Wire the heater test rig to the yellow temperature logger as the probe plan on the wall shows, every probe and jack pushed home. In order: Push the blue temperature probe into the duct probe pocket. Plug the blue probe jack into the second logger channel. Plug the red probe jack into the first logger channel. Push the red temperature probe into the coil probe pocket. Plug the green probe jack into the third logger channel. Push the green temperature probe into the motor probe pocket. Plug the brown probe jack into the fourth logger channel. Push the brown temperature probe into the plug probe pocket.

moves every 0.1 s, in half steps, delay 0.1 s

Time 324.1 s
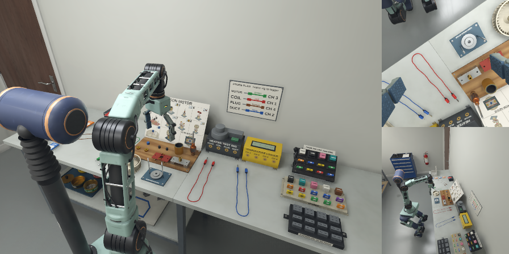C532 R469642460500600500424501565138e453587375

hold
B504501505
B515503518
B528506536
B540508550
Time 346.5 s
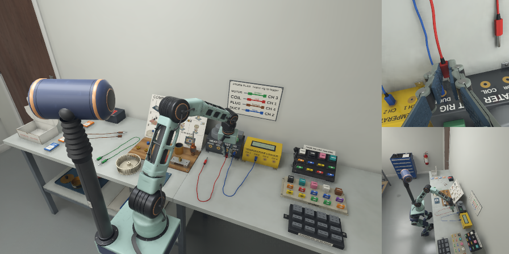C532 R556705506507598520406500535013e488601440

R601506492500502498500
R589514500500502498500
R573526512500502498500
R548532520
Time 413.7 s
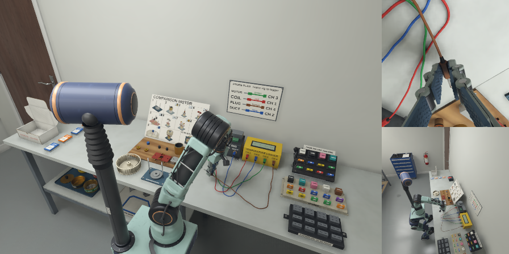C532 R529710478486598517423501436013e518595395

R538472563500560502500
R539490566500562500500
R539498566502562499500
R539500566502562499500
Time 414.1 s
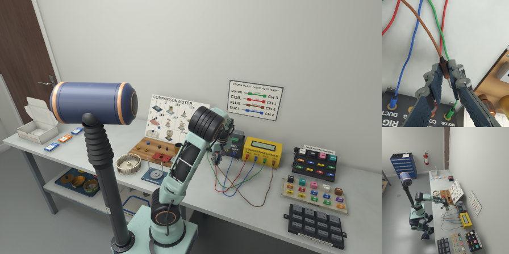C532 R538705491495598521403500476013e516594402

R543504568500562500500
R542508572500558500500
R538516569502552499500
R531524557502540499500e520528552
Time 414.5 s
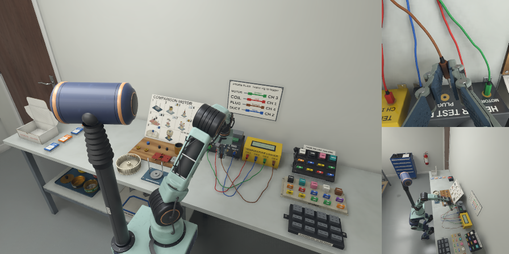C532 R547706507504598521402499521013e519599415

R524528545500526498500
R516528533500512498500
R507522520
hold
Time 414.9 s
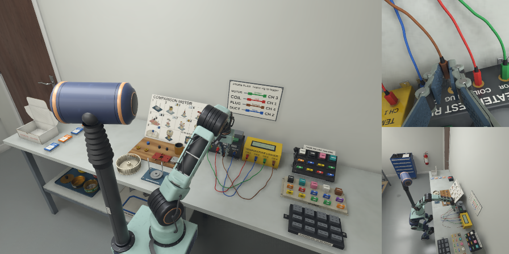C532 R551712516509598520407500537013e523605425

hold
hold
hold
R503502505502500500500
R506504510
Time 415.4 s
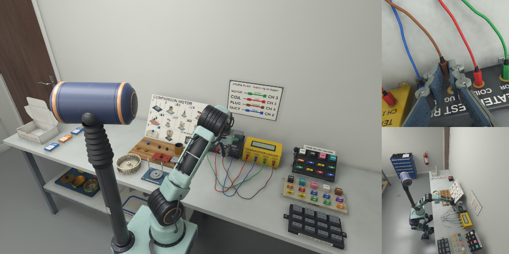C532 R551713516509597521407500537013e523605426

R505504514
R506502516
R509500521
R510500525
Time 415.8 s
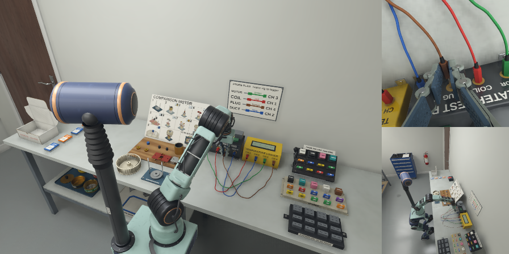C532 R552713519508597522407500537013e524607428

R512500528
R513500532
R514500534
R516500541
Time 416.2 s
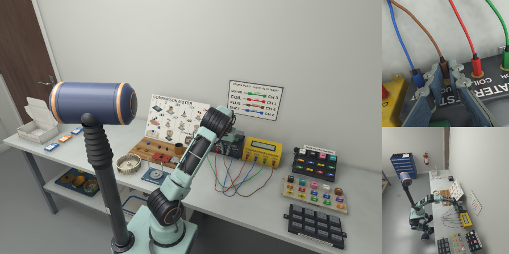C532 R554713523508598521407500537014e526610432

R515500533
hold
hold
R507498514
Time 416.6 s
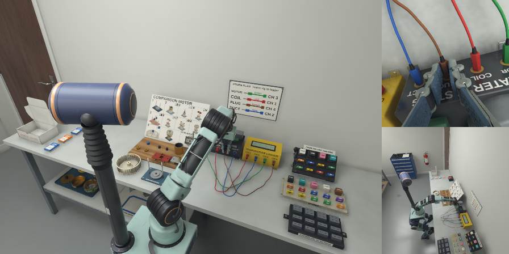C532 R555713525507598519407500537013e527613435

R504498507
R502498500
R500498498
R500498498
